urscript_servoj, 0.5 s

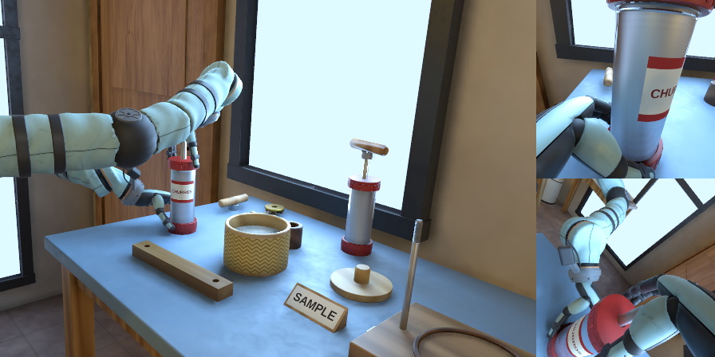R joints 94 40 -47 50 143 -112 -25, 628 -117 169, 0 1 -100, -7 100 1, 78, tips 13 -6 105, 18 84 105, 3 85 105. L joints 80 24 -71 83 35 -62 150, 626 -114 19, 26 -72 -64, -94 -34 0, 61, tips 13 -3 104, 18 -77 105, 3 -78 105. Torso joints 182. Base. Camera 58 -967 387, 68 69 -24, 72 -69 7
servoj([1.6483, 0.6973, -0.8153, 0.8792, 2.5041, -1.9483, -0.4302]) # right
rq_move(9) # right
set_thumb([0.013, -0.006, 0.105]) # right
set_index([0.018, 0.084, 0.105]) # right
set_middle([0.003, 0.085, 0.105]) # right
servoj([1.4044, 0.4119, -1.2471, 1.4491, 0.6022, -1.0897, 2.6141]) # left
rq_move(62) # left
set_thumb([0.013, -0.003, 0.104]) # left
set_index([0.018, -0.077, 0.105]) # left
set_middle([0.003, -0.078, 0.105]) # left
set_torso([0.182])
set_base([0.000, 0.000, 0.0000])

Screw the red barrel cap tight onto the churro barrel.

servoj([1.6502, 0.6982, -0.8186, 0.8833, 2.4983, -1.9449, -0.4249]) # right
rq_move(65) # right
set_thumb([0.013, 0.004, 0.105]) # right
set_index([0.018, 0.074, 0.105]) # right
set_middle([0.003, 0.074, 0.105]) # right
servoj([1.4040, 0.4129, -1.2469, 1.4496, 0.6028, -1.0886, 2.6137]) # left
rq_move(109) # left
set_thumb([0.014, -0.031, 0.101]) # left
set_index([0.017, -0.060, 0.105]) # left
set_middle([0.004, -0.069, 0.105]) # left
set_base([0.000, 0.000, 0.0004])
